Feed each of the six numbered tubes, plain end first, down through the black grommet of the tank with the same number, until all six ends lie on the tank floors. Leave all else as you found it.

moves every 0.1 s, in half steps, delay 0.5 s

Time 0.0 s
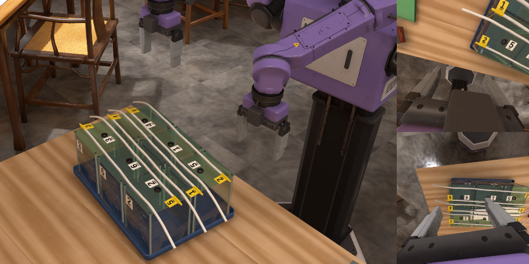C536 R484659553500600500576500435094e531590621 L545684494500600500424500565094e619599521

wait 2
R501500498500496500500
R501500496500490500500
R500502493502480501500
R501502488502470501500
R501504484503460502500
R501504481503452502500
R501506477503442502500
R501506474504432501500
R501508469506424502500
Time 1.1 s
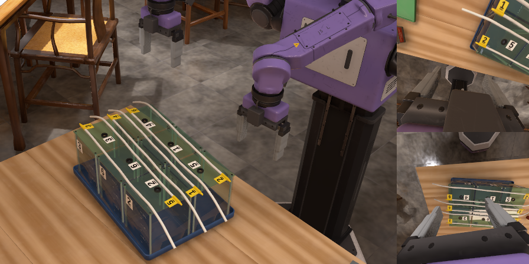C536 R484659552500600500578500438094e531590621 L545684494500600500424500565094e619599521

R501508467506416502500
R500508464506410502500
R500508461504402501500
R500508461506396499500
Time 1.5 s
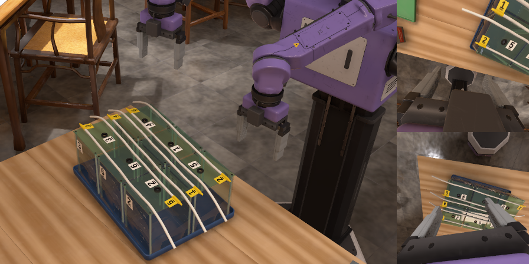C536 R484660550499600501591502458094e529591619 L545684494500600500424500565094e619599521

R499510458506390499500
R497510457506386499500
R497510457507384497500e470532473
R496510456507380497500e469536474
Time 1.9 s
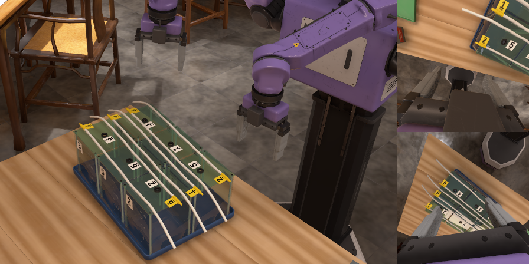C536 R484661545497600504600503499094e526594616 L545684494500600500424500565094e619599521

R493510457507378497500e466538475
R492510458505376496500e468538476
R491510460505376496500e470540477
R488512461505376496500e471542478
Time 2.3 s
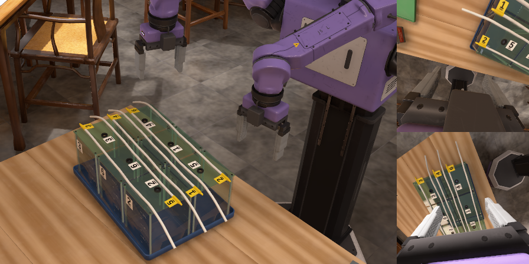C536 R484662539495600505585502553094e522597611 L545684494500600500424500565094e619599521

R486512464504378498500e471542478
R484514467504378498500e473542479
R481514470505380496500e473544482
R479514474505384496500e473546482
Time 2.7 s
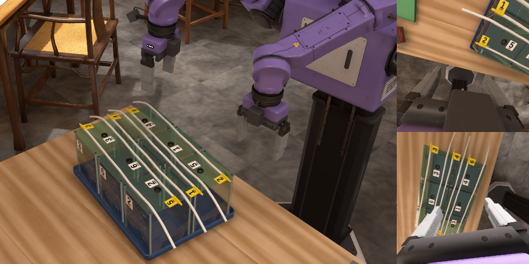C536 R483664533494600505544498590094e517603607 L545684494500600500424500565094e619599521

R477516477503388495500e475544483
R475518480503392495500e478542485
R474518485502396497500e480540487
R472520488502400497500e481542489
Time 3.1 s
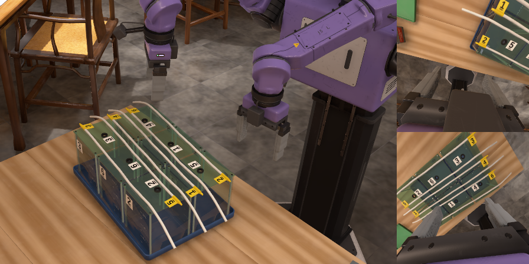C536 R481666526493600503472495596094e513609604 L545684494500600500424500565094e619599521

R471520493502406497500e481542489
R471522497502412497500e481540489
R471522500502418497500e483538493
R473522501501424496500e484536492
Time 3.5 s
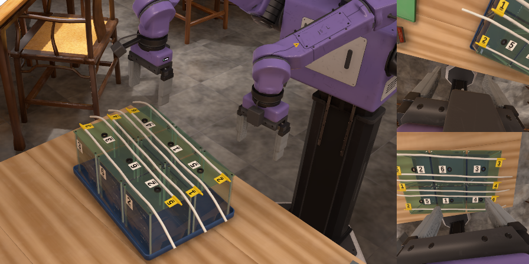C536 R478668522494600502422494563094e509616600 L545684494500600500424500565094e619599521

R474522502501430496500e487532494
R475522505501436496500e489530495
R477520506502442497500e492528497
R478520507501448498500e489526495
